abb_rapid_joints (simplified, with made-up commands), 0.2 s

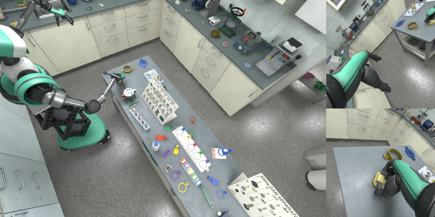R joints 41 35 -49 78 63 -50 -4, 553 -136 11, -9 15 -98, 85 53 0, 14, tips 17 26 107, 18 66 108, 7 44 74, -10 40 66, -22 39 60. L joints 32 65 3 102 79 -90 -8, 467 400 325, 0 0 -100, -92 39 0, 94, tips 15 8 124, 23 -99 126, 7 -102 126, -10 -40 66, -22 -39 60. Torso joints 336. Base. Camera 136 -1000 1214, 39 26 -88, 71 -70 10
T_ROB_R: MoveAbsJ [40.7,35.3,-48.7,78.4,62.9,-49.9,-4.4], v10, fine, tool0;
T_ROB_R: g_MoveTo 13.9;
T_ROB_R: Set_thumb [17.1,26.0,106.7];
T_ROB_R: Set_index [17.6,66.0,107.8];
T_ROB_R: Set_middle [6.5,43.7,73.9];
T_ROB_R: Set_ring [-9.9,40.2,66.0];
T_ROB_R: Set_little [-21.7,38.9,59.7];
T_ROB_L: MoveAbsJ [31.8,65.4,2.6,102.5,78.8,-89.7,-8.2], v10, fine, tool0;
T_ROB_L: g_MoveTo 93.8;
T_ROB_L: Set_thumb [14.7,8.1,124.2];
T_ROB_L: Set_index [23.4,-99.0,126.4];
T_ROB_L: Set_middle [6.9,-102.3,125.6];
T_ROB_L: Set_ring [-10.2,-40.0,66.3];
T_ROB_L: Set_little [-21.5,-38.6,59.8];
Set_torso [336.5];
Set_base [0.0,0.0,0.0];

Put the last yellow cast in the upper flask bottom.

T_ROB_R: g_MoveTo 12.6;
T_ROB_R: Set_thumb [17.1,26.0,105.7];
T_ROB_R: Set_index [17.6,65.0,106.8];
T_ROB_R: Set_middle [6.0,43.7,74.1];
T_ROB_R: Set_ring [-10.1,40.7,65.9];
T_ROB_R: Set_little [-20.9,38.9,59.5];
T_ROB_L: g_MoveTo 93.6;
T_ROB_L: Set_thumb [14.7,7.7,124.1];
T_ROB_L: Set_index [23.9,-101.9,125.5];
T_ROB_L: Set_middle [6.8,-102.4,125.6];
T_ROB_L: Set_ring [-10.2,-40.4,65.3];
T_ROB_L: Set_little [-21.3,-38.6,60.0];
